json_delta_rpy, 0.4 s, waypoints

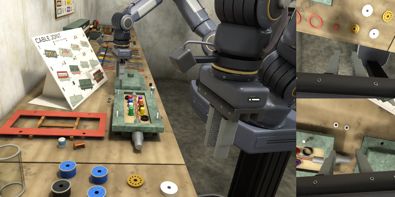R 456 -266 114, 0 0 -100, 12 -99 0, 41. L 392 434 217, -1 0 -100, 0 -100 0, 23. Base. Camera 601 729 427, -25 -89 -38, -97 24 9

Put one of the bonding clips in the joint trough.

{"right": {"position": {"x": 16.8, "y": -145.1, "z": -7.6}, "rotation": {"roll": 0.2, "pitch": 0.1, "yaw": 1.7}}, "left": {"position": {"x": -0.1, "y": -0.4, "z": 0.1}, "rotation": {"roll": 0.1, "pitch": 0.0, "yaw": 0.0}}, "base": {"forward": 0.0, "left": 0.1, "turn_left": 0.0}}
